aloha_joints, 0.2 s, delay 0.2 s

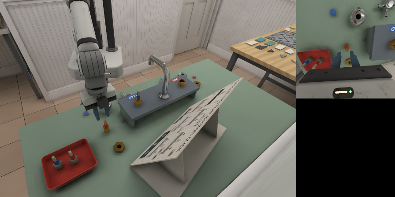R joints -11 36 82 0 62 -13, 658 120 929, 0 0 -100, -41 91 -1, 28. Torso joints 421. Camera 1096 201 1414, -72 15 -68, 16 99 5
[-0.200, 0.627, 1.432, -0.006, 1.081, -0.224, 0.26, 0.421]

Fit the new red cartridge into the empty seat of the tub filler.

[-0.206, 0.642, 1.448, -0.005, 1.048, -0.440, 0.25, 0.421]
